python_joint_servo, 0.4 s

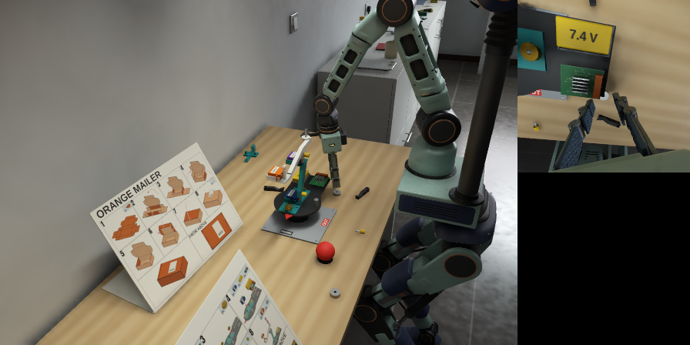R joints -19 19 -17 135 5 34 -25, 325 5 68, -13 -6 -99, 41 -91 0, 43. Torso joints 288. Base. Camera -34 1289 865, 39 -77 -50, -90 -43 -4
arm.servo_j([-0.333, 0.334, -0.296, 2.360, 0.081, 0.597, -0.443])
arm.gripper.move(0.043)
torso.move(0.288)
base.move(0.000, 0.000, 0.000)

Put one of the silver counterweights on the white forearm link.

arm.servo_j([-0.323, 0.358, -0.287, 2.368, 0.092, 0.561, -0.452])
